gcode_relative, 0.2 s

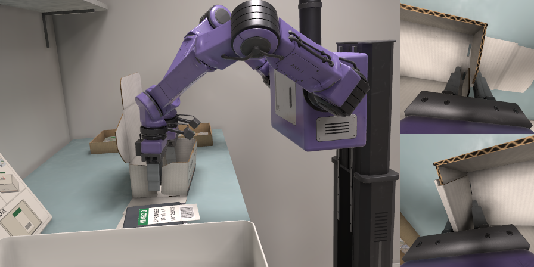R 471 -101 28, -3 -20 -98, 17 96 -20, 25. L 523 145 41, 7 -1 -100, 18 98 0, 32. Base. Camera 483 1153 391, -8 -97 -22, -99 10 -7

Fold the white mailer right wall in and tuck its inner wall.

T1 G91 G1 X0.0 Y0.0 Z0.0 A0.0 B0.0 C0.0 S21.4
T2 G91 G1 X-7.2 Y1.7 Z-1.2 A1.0 B5.4 C0.2 S31.8
